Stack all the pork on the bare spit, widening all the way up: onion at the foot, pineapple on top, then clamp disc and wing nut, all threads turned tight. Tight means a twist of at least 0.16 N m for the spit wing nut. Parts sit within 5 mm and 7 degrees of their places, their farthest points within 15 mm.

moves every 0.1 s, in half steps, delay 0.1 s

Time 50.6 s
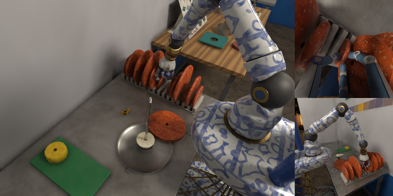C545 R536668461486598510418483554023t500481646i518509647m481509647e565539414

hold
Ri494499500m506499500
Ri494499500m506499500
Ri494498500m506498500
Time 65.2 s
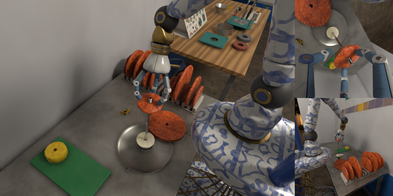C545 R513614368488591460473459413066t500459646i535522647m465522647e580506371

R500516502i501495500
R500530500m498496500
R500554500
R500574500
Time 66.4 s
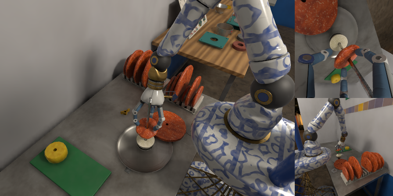C545 R513652368488591460474458413066t500459646i535521647m465521646e561523393

R500580498
R500566498
R500550500
R500538500
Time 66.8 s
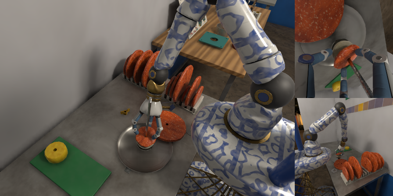C545 R513666368488591460474458413066t500459646i535520646m464520646e553534401

R500526500
R500518500m499498501
hold
hold
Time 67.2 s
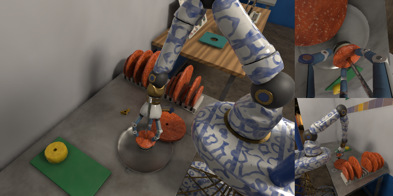C545 R513669368488591460474459413066t500459646i535520646m464520646e551538403

hold
R500504498
R502494502t500503500i498498501m501497501
R503478515t500508500i493496500m507496500
R508460532t500512500i489495500m511495500
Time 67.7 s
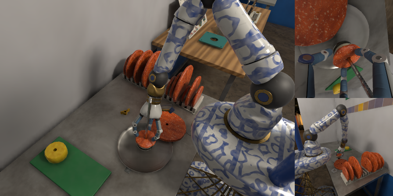C545 R513669368488591461474459413065t500459646i536519647m464519647e552537403

R516450554500502498500t500512500i489495500m512495500e539458489
R517450567499506496500t500502499i497499499m503499499e540460492
R516460566496516489500t500497500i502502500m499501500e530472494
R511472557493526484500e515486497
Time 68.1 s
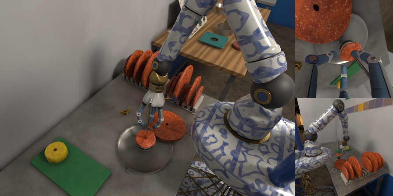C545 R516659378488591461472459413042t500471646i525514647m475515647e559530401

R504486544492534478500m498501500
R496494532491542474500
R493500523491544472500
R494502521491544472500
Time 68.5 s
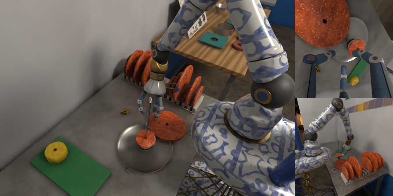C545 R517655388492590458446461425049t500467646i528516647m472516647e560528400

R494502521492546470500
R492502519494546468500
R494504519496544467500
R494506519496544469500
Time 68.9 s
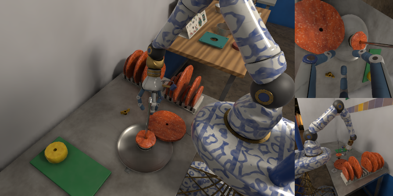C545 R516656392497589454418472451050t500467646i529517647m472516647e555531399

R492506519496544469500
R490506518498544467500
R490508518500542467500
R493510517500542467500
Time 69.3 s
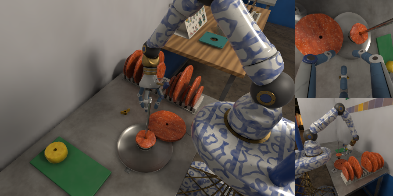C545 R515657396503588452402492480050t500467646i529517647m472516647e549535397

R493508515500542467500
R491508513503542466500
R491508513505540466500
R494510511505540466500
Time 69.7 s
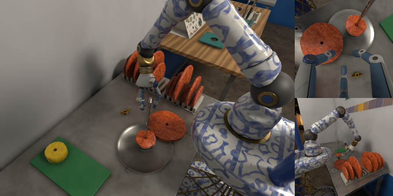C545 R513658399509587451402516511050t500467646i529517647m472516647e543540396

R494510511507540467500
R494510509507542467500
R494510509509542465500
R494510509509540465500
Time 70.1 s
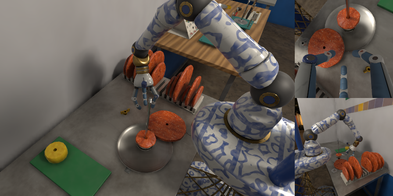C545 R512660401515585450416538539050t500467646i529517647m472516647e537545393

R494510509511540465500
R495510507513540466500
R495510505513540466500e474528477
R495510505515540466500
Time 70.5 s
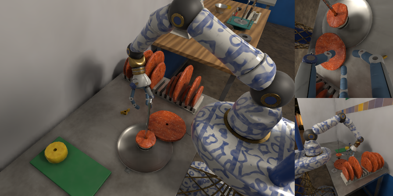C545 R511662403522584451443552564050t500467646i529517647m472516647e532551390

R495510505515540466500
R495510505517540467500
R497510504517538467500
R497508504519538467500
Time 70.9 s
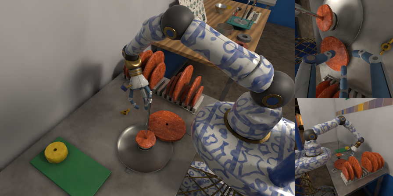C545 R510664404529583452478554581050t500467646i529517647m472516647e527557387

R496508501521538467500
R498510502521538467500
R498510502520538469500
R498508502522536470500
